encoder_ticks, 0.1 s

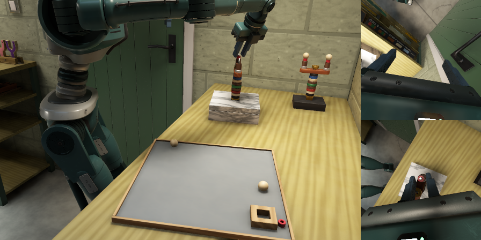R joints 95 8 -95 49 -56 78 -68, 572 29 230, -13 48 -87, 96 27 0, 24. L joints -5 111 21 122 116 -91 37, 330 350 305, 0 0 -100, 0 100 0, 110. Torso joints 455. Base. Camera 220 -1041 436, 11 91 -40, 99 -12 1
3132,2136,968,2601,1412,2937,1274,24,1989,3313,2289,3431,3368,1008,2468,110,455,0,0,2048

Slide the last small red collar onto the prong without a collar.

3153,2194,945,2643,1427,2914,1314,24,1986,3314,2289,3432,3367,1010,2469,110,456,0,0,2048
